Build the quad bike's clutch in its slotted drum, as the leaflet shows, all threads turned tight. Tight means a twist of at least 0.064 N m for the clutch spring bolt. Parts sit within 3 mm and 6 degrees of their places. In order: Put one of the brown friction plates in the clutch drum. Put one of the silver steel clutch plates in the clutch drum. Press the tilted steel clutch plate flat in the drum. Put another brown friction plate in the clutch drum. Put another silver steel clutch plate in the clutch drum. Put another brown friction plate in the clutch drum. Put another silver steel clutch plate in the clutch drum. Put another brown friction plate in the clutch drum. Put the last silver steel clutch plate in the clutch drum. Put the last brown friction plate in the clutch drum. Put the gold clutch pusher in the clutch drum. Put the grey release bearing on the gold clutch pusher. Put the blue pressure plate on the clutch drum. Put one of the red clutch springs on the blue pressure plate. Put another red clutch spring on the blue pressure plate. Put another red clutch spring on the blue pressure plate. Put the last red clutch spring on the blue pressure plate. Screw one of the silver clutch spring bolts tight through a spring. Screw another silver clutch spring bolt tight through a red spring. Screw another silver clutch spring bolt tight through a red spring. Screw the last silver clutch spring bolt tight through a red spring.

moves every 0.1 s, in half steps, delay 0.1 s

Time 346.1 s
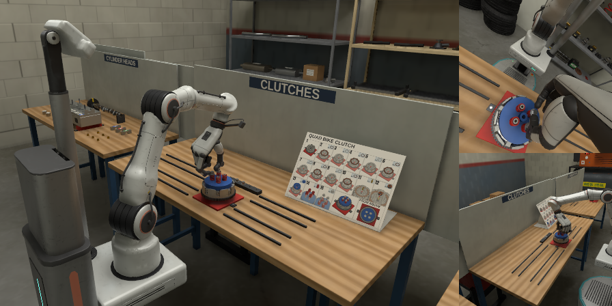C521 R487655603513598514432519429007t524546654i525588657m509562605r486557594l470555585e449567532

R500498494499396499500
R501500496499396499500
R503498494499396499500
R503498494499396499500
R504498496500394500500
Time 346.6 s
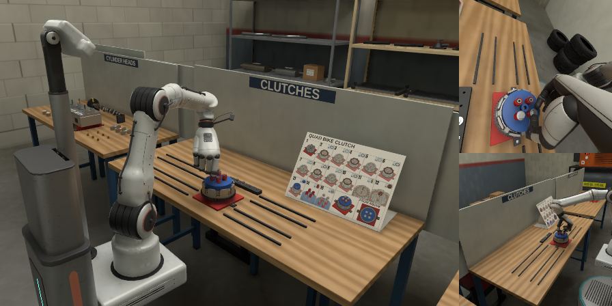C521 R487655602495598519522520404007t524546654i525587657m509562605r486557594l470555585e442564528

R506498497500396500500
R503498497500396497500
R501498499500394497500
R501498499500398494500
R501498499500398483500
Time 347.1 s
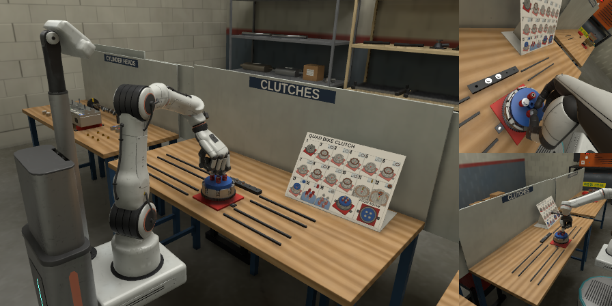C521 R487655602482598505592519466007t524546654i525587657m509562605r486557594l470555585e435559512

R499500499503400475500t500504500i500496500
R496500499507404473500t500505500i500495500
R497500497510412476500i500495500
R499500496509440486500t500503500i501495500
R499500501507466496500t500502500i501495500
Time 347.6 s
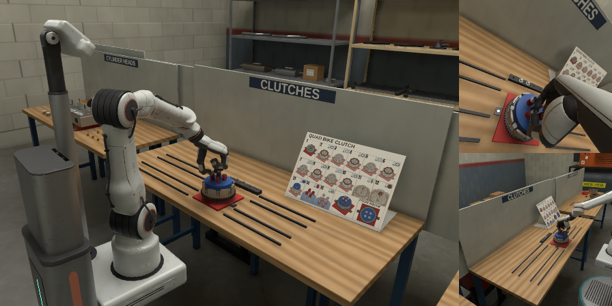C521 R488655601502600500586498551001t524550655i525583657m509562605r486557594l470555585e427558490

R500502503503488500500t500503500i500500499
R500504500501502501500t500499500
R499504499501502501500t500502498i500496498m500500499r500500499l501500499
Rm500500498r499500498l501501498
R500504500497522506500m500500497r499500497l500501497
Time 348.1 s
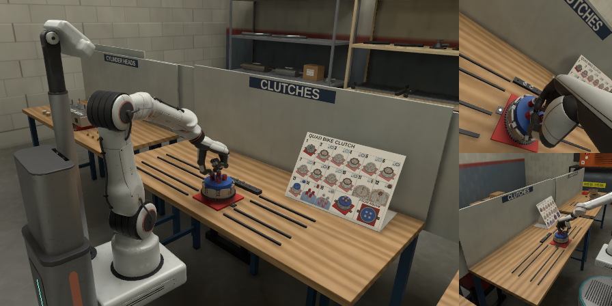C521 R488655602503600502581496558000t524552654i526581656m509562604r486557593l470555584e425559486

R500504500494548511500
R500504500493562513500m500500498r500501498
R500504497494568514500t501502500
R500502497496582521500
R500504497498602527500t501503499m500500499r500500499l501500499
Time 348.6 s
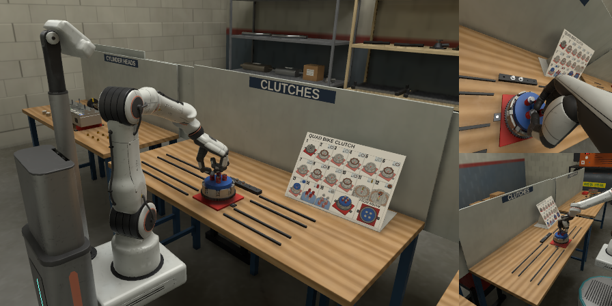C521 R488655601494600500598506520000t524551654i526580656m509562601r486558590l469556582e429558496

R499504499501612518500t501504499i501496499
R496504499499618507500
R494504500499620501500
R496504501497618500500
R497504503497618503500t501505498i500495498m500500499l500500499
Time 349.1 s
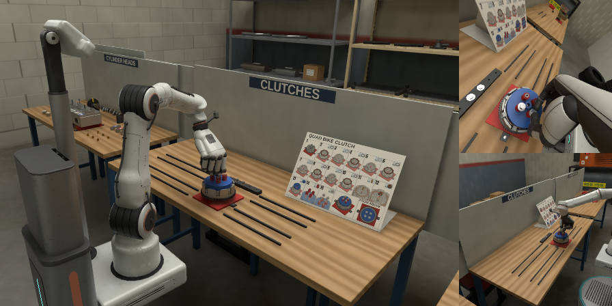C521 R487655602490598517557520420000t524552654i526580657m509562601r486557589l470556581e437561517

R499504504499616501500t501506497i501494497r500501499
R499504504499616501500
R500504503500616503500t502507497i502492497m500500499
R501504504500612503500
R503504503501606501500t502508497i501491496m500500499r500500499l501500499
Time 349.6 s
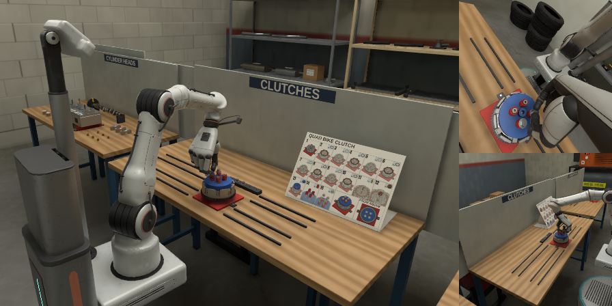C521 R487655603510598517454519413000t523552654i527581657m509562599r486558588l469556580e446566532

R501504501501578501500
R503502500501544501500m500500499r500500499
R503502497501518501500t502503499i501496499
Rt501500500i501501500m500500501r500500501l500500501
Rt501499500i501502500m500500501
